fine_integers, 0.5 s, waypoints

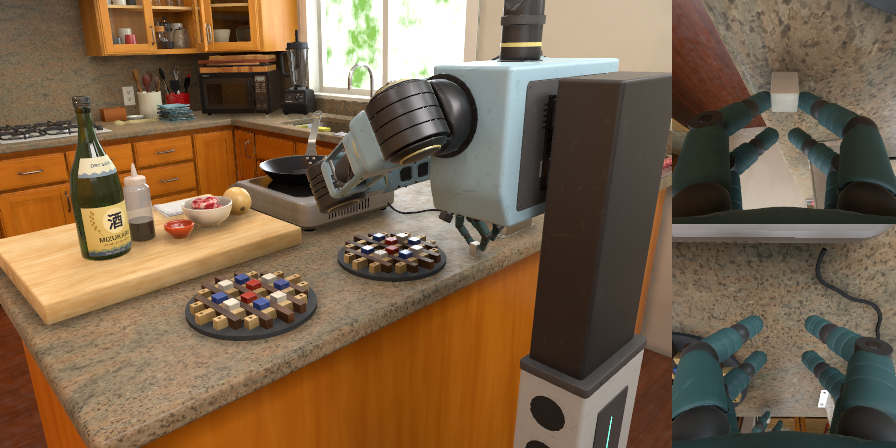R 534 -235 119, -1 0 -100, 3 -100 0, 34, tips 19 -25 131, 19 25 131, -19 25 131, -19 -25 131. L 239 -210 36, -6 -37 -93, 99 -17 0, 18, tips 19 17 131, 19 -17 131, -19 -13 129, -19 12 129. Base. Camera -426 784 469, 73 -61 -32, -65 -76 -2
53401,-23550,11940,-31398,-414,82,3427,1858,-2514,13134,1857,2534,13064,-1857,2491,13088,-1857,-2485,13103,23861,-20982,3635,21908,18420,-4282,1754,1863,1722,13063,1857,-1653,13083,-1857,-1256,12871,-1857,1181,12892,0,0,0

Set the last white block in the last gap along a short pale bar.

53435,-23557,11931,-31407,-550,70,3437,1858,-2547,13088,1857,2543,13058,-1857,2425,13028,-1857,-2510,13087,25406,-19398,8245,21908,18420,-4285,254,1863,682,12659,1857,49,12483,-1857,-278,12472,-1857,205,12492,14,15,4
